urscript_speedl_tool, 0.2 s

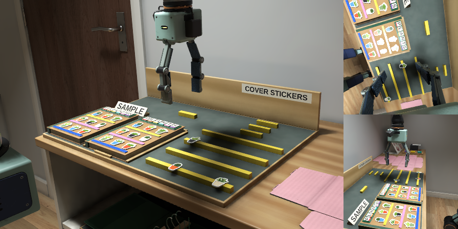R 10 255 894, 0 100 0, 66 0 75, 97. Camera 400, -2 33 94, 100 6 0

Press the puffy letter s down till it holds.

speedl(in_tool([-0.111, -0.065, -0.100, -0.02, 0.03, 0.00]), a=5)
rq_move(16)
